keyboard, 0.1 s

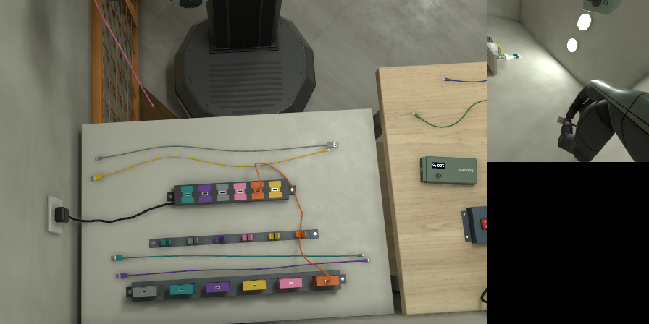R -208 843 463, 18 3 -98, 40 -92 4, 1, tips 23 42 129, 24 70 131, 8 54 75, -13 51 68. Base. Camera 2269, 0 98 20, 100 0 0

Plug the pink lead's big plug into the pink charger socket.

> d3 f25 s1 i3 e1 j3 x1
